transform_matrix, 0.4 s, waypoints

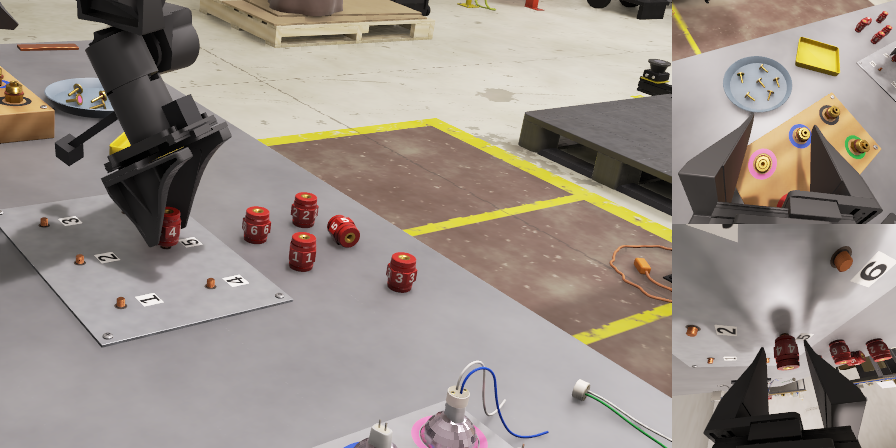R 382 -157 27, 34 -44 -83, 79 62 0, 50. L 315 352 109, 64 -45 -62, -57 -82 2, 75. Camera 60 -1019 454, 48 78 -40, 87 -47 12
right matrix: -0.512 0.788 0.342 0.382 0.652 0.616 -0.442 -0.157 -0.559 -0.003 -0.829 0.027; gripper: 0.050
left matrix: 0.519 -0.567 0.639 0.315 -0.342 -0.823 -0.453 0.352 0.783 0.016 -0.621 0.109; gripper: 0.075

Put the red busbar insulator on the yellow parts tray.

right matrix: -0.484 0.813 0.325 0.382 0.673 0.583 -0.456 -0.157 -0.560 -0.002 -0.828 0.027; gripper: 0.048
left matrix: 0.518 -0.568 0.639 0.315 -0.343 -0.823 -0.453 0.352 0.783 0.016 -0.621 0.109
